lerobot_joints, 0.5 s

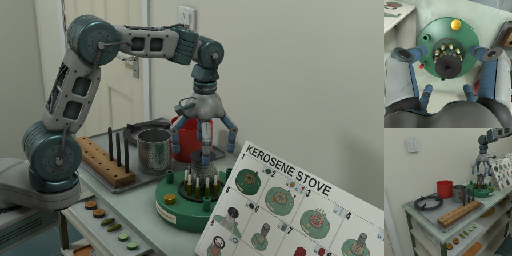R joints 73 -52 17 91 0 71 -66, 478 -302 189, 0 0 -100, 71 70 0, 125, tips 0 -72 158, 72 0 157, 0 72 157, -73 0 157. Torso joints 577. Camera -439 -1031 752, 70 59 -40, 65 -76 2
{"j1.pos": 73.0, "j2.pos": -51.9, "j3.pos": 17.4, "j4.pos": 91.3, "j5.pos": 0.1, "j6.pos": 71.2, "j7.pos": -65.6, "grip.pos": 78, "thumb_x.pos": 0.0, "thumb_y.pos": -72.0, "thumb_z.pos": 157.7, "index_x.pos": 72.2, "index_y.pos": 0.0, "index_z.pos": 157.4, "middle_x.pos": 0.0, "middle_y.pos": 72.1, "middle_z.pos": 157.4, "ring_x.pos": -72.6, "ring_y.pos": 0.0, "ring_z.pos": 157.3, "t1.pos": 576.8}

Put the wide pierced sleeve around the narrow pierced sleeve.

{"j1.pos": 72.1, "j2.pos": -51.7, "j3.pos": 16.5, "j4.pos": 90.7, "j5.pos": 0.1, "j6.pos": 72.8, "j7.pos": -64.9, "grip.pos": 78, "thumb_x.pos": 0.0, "thumb_y.pos": -72.3, "thumb_z.pos": 157.6, "index_x.pos": 72.7, "index_y.pos": 0.0, "index_z.pos": 158.0, "middle_x.pos": 0.0, "middle_y.pos": 72.5, "middle_z.pos": 158.1, "ring_x.pos": -72.1, "ring_y.pos": 0.0, "ring_z.pos": 157.9, "t1.pos": 576.8}
